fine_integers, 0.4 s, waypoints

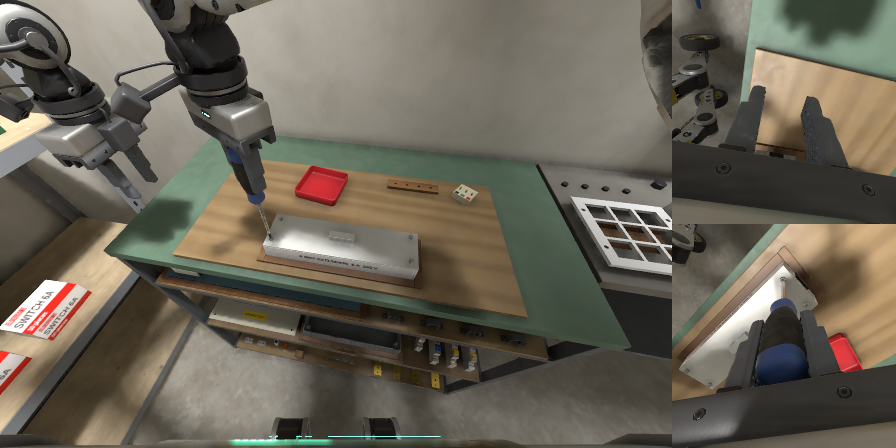R 403 129 211, 0 0 -100, 65 76 0, 29. L 441 339 169, 0 0 -100, 98 -19 0, 33. Base. Head 0 50. Camera 117 0 449, 64 0 -77, 0 -100 0
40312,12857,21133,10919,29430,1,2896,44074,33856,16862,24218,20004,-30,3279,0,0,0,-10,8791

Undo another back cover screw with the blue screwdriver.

40279,12782,20634,19116,24881,8,0,44051,33860,16880,24215,20002,-25,3279,-16,-2,-2,-5,8776
